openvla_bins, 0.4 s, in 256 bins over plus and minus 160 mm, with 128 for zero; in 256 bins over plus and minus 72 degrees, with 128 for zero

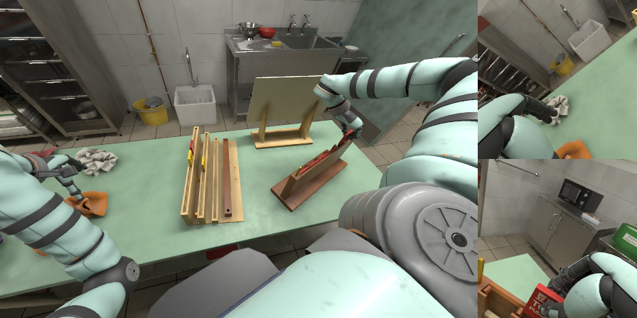R 405 -91 592, 31 47 83, 59 59 -56, 3, tips 13 31 104, 20 46 106, 5 47 105. L -405 57 407, -4 64 77, 48 69 -55, 81, tips 13 10 103, 18 -89 104, 3 -90 105. Base. Head -29 46. Camera 604, 4 -64 -77

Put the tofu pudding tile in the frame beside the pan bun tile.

128 141 144 124 128 129 0 128 128 128 128 128 128 128 128 128 128 128 128 128 128 128 255 128 128 128 128 128 128 128 128 128 128 128 128 128 128
